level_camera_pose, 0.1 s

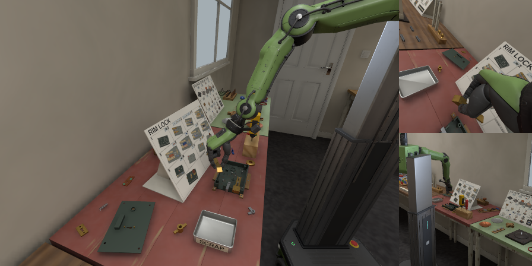R 83 411 557, 8 100 -5, -99 7 -14, 5, tips 16 33 124, 16 60 126, 7 45 63, -10 43 55. Base. Camera 550, 2 45 89, 100 -3 0
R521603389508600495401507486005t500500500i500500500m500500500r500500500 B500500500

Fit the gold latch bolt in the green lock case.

R521603389508600495401507486000t502518494i503482493m500500501 B549498438
